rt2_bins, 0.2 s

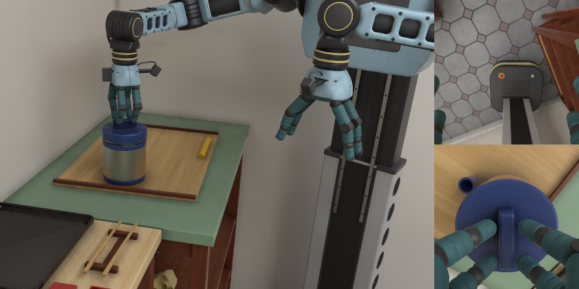R 431 -445 1037, 0 0 -100, 46 89 0, 18, tips 18 -16 131, 19 18 131, -19 16 131, -19 -17 131. L 473 83 1132, 0 0 -100, 0 -100 0, 112, tips 19 66 131, 19 -66 131, -19 -66 131, -19 66 131. Base. Camera 1269 403 1435, -77 -52 -36, -58 81 7

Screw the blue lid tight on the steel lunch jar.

0 128 128 126 128 128 126 229 128 130 128 128 127 128 128 126 128 128 130 128 128 128 128 128 128 128 0 128 128 128 128 128 128 128 128 128 128 128 128 128 128 128
